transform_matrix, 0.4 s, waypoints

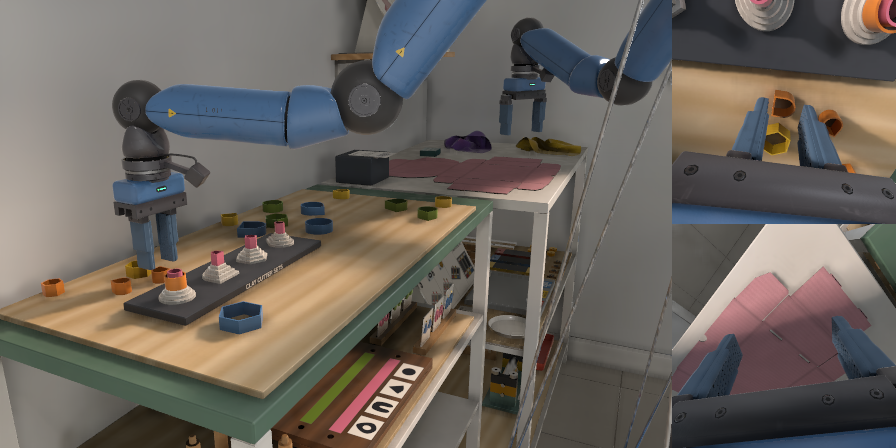R 591 -276 152, 0 0 -100, 0 100 0, 94. L 375 659 49, 0 0 -100, -50 86 0, 33. Base. Camera -490 789 335, 86 -43 -28, -45 -89 -2
right matrix: -1.000 0.000 -0.001 0.591 0.000 1.000 0.000 -0.276 0.001 0.000 -1.000 0.152; gripper: 0.094
left matrix: -0.864 -0.503 -0.002 0.375 -0.503 0.864 0.002 0.659 0.001 0.003 -1.000 0.049; gripper: 0.033
base: 0.000 0.000 0.000

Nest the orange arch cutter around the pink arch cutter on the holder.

right matrix: -1.000 0.000 0.000 0.591 0.000 1.000 0.000 -0.276 0.000 0.000 -1.000 0.152
left matrix: -0.860 -0.510 -0.002 0.374 -0.510 0.860 0.002 0.659 0.001 0.003 -1.000 0.027
